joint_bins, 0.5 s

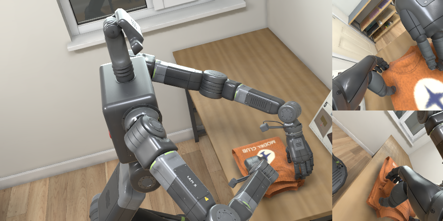R joints 42 58 -70 108 99 -38 -66, 358 -141 61, 14 20 -97, 0 98 21, 61, tips 15 7 124, 21 83 125, 4 83 125, -13 84 121, -28 86 109. L joints 68 -13 -79 32 87 -61 -53, 508 -146 61, 0 15 -99, 1 99 15, 60, tips 15 -10 124, 21 -85 126, 4 -86 125, -12 -83 122, -28 -86 109. Torso joints 331. Base. Camera 57 -1112 1174, 3 81 -59, 97 -17 -19

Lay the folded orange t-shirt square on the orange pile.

129 129 127 129 125 127 131 166 128 130 128 128 128 128 128 128 128 128 128 128 128 128 128 128 127 128 127 128 128 128 109 129 116 127 128 137 128 128 133 128 128 131 128 128 132 128 128 128 128 128
